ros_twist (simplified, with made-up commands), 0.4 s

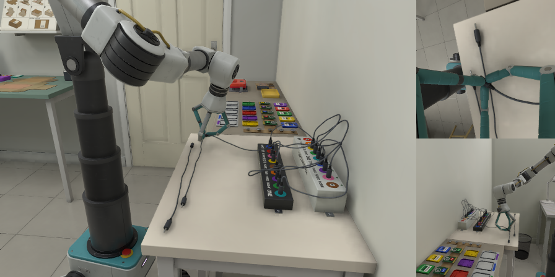R 345 126 20, -30 20 -93, 78 -51 -36, 6, tips 0 -8 162, 9 2 167, -11 4 166. Base. Camera 611 -817 426, -24 90 -38, 97 25 0

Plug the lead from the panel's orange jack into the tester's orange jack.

twist: {linear: {x: 0.001, y: -0.001, z: 0.045}, angular: {x: -0.03, y: -0.04, z: 0.04}}
gripper: {position: 0.000}
thumb: {thumb_x: 0.000, thumb_y: 0.000, thumb_z: 0.000}
index: {index_x: -0.003, index_y: 0.001, index_z: -0.001}
middle: {middle_x: 0.000, middle_y: 0.000, middle_z: 0.000}
cmd_vel: {linear: {x: 0.000, y: 0.000}, angular: {z: 0.000}}
